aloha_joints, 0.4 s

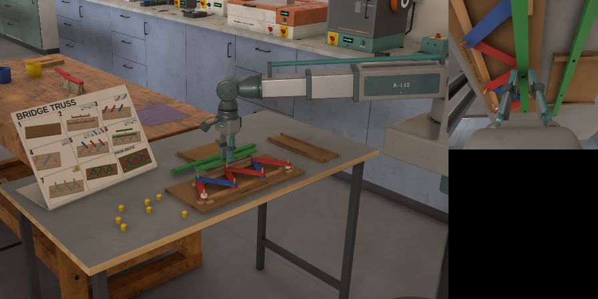R joints -44 85 118 118 0 -85 -46, 550 482 78, 0 0 -100, 100 -1 0, 19. Torso joints 671. Base. Camera -697 1589 790, 69 -61 -38, -66 -75 1
[-0.767, 1.492, 0.118, 0.118, 0.001, -1.490, -0.797, 0.19, 0.671, 0.000, 0.000, 0.000]

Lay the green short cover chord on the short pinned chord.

[-0.766, 1.487, 0.118, 0.118, 0.001, -1.484, -0.798, 0.00, 0.671, 0.000, 0.000, 0.000]
